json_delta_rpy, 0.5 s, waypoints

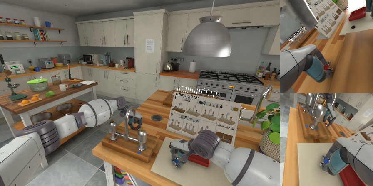R 683 41 30, 0 1 -100, 72 69 1, 7, tips 22 37 153, 24 74 155, 9 56 78. L 861 366 21, 0 0 -100, -70 71 0, 6, tips 23 -39 153, 25 -75 155, 9 -56 78. Base. Head 23 22. Camera 164 36 619, 85 36 -38, 39 -92 0

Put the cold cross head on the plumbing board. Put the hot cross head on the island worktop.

{"right": {"position": {"x": -0.1, "y": -0.1, "z": 1.0}, "rotation": {"roll": -0.3, "pitch": 0.2, "yaw": 0.0}, "grip": 0.09, "thumb": {"thumb_x": -0.1, "thumb_y": -2.5, "thumb_z": -0.7}, "index": {"index_x": -0.2, "index_y": 2.4, "index_z": 0.4}, "middle": {"middle_x": 0.0, "middle_y": -0.2, "middle_z": -0.6}}, "left": {"position": {"x": -0.1, "y": 0.1, "z": 1.0}, "rotation": {"roll": 0.3, "pitch": 0.3, "yaw": -0.1}, "grip": 0.07, "thumb": {"thumb_x": 0.0, "thumb_y": 1.0, "thumb_z": 0.0}, "index": {"index_x": -0.1, "index_y": -2.3, "index_z": 0.1}, "middle": {"middle_x": 0.0, "middle_y": -0.5, "middle_z": -0.2}}, "base": {"forward": 0.1, "left": 0.1, "turn_left": 0.0}, "head": {"pan": -0.1, "tilt": 0.0}}
